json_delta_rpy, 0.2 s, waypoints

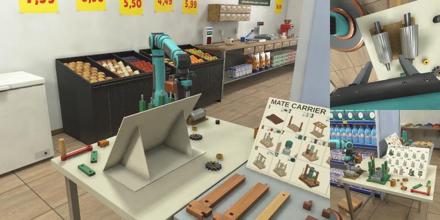R 494 -75 935, -1 0 -100, 94 35 -1, 74. Base. Camera 1889 -863 1401, -85 42 -31, 44 90 0

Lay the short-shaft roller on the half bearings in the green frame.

{"arm": {"position": {"x": -5.8, "y": 10.6, "z": -13.5}, "rotation": {"roll": -0.2, "pitch": -0.1, "yaw": -0.2}}, "base": {"forward": 0.0, "left": 0.1, "turn_left": 0.0}}
